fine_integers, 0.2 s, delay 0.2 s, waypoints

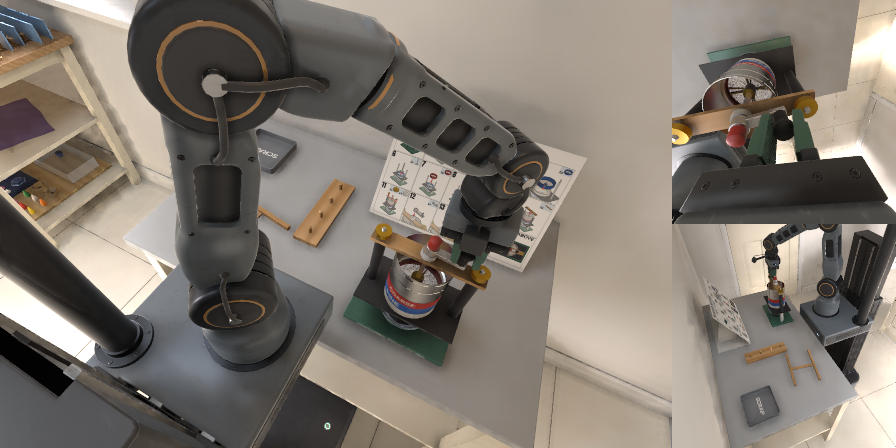R 282 -287 287, 0 -12 -99, -1 -99 12, 23. Base. Camera -100 -217 741, 57 25 -78, 45 -89 5
28185,-28686,28673,30252,-92,20,2263,0,0,0

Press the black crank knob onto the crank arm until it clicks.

28178,-28397,28816,29569,-373,37,41,12,-2,6
